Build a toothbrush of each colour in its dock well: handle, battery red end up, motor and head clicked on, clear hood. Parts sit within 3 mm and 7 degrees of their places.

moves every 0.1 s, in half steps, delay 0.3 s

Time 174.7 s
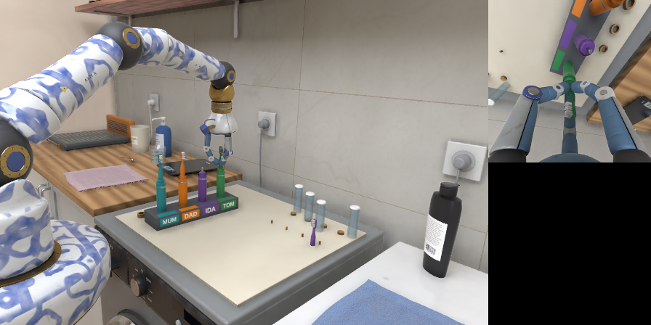C515 R484568517500600508446493584005t500491644i509506645m490506646e434493450

hold
hold
R499502498499500503500
R499498498
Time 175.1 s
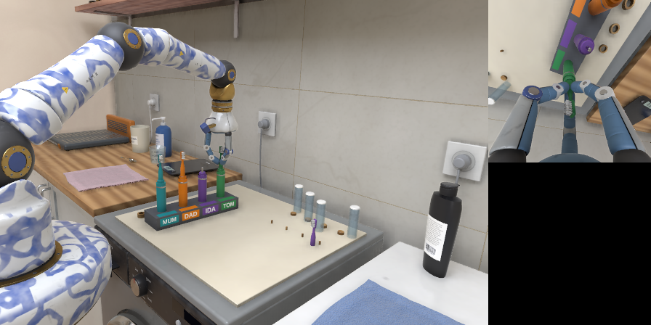C515 R484568518500600507446494584005t500491644i509506645m490506646e434493450

R502494499498500501500
R502492499
hold
R499498498
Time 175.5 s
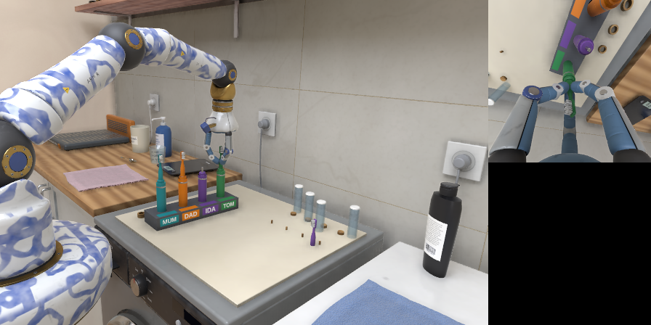C515 R484567517499600507446494584005t500491645i509505645m490506646e435493450

hold
hold
R500502500500496500500
R500504500500494500500t500522485i471483476m529483476
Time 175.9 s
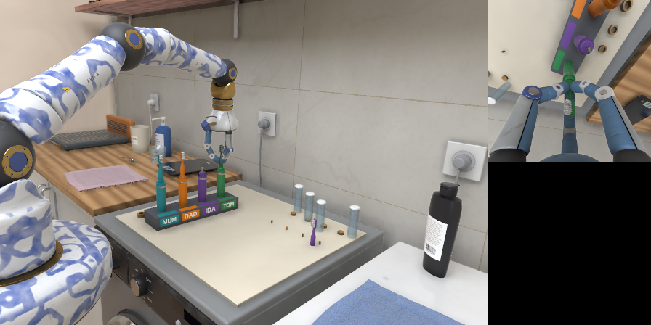C515 R484567517499600506446494584005t500491645i509505645m490506646e435493450

R500504500500494500500t500508496i489494494m511494494
Rt500499500i501500500m499500500
Rt500499500i501500500
Rt500499499i501501499m499501499
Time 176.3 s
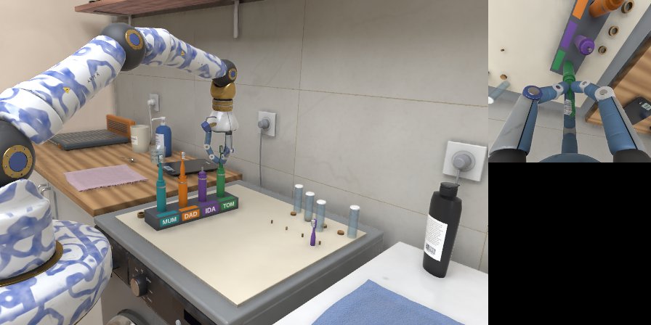C515 R484568517499600506443494582006t500490645i509506646m490506646e435493450

Rt500499499i501501499m499501499
Rt500494500i505503500m495503500
Rt500489501i509505500m491505500
Rm493504501
hold
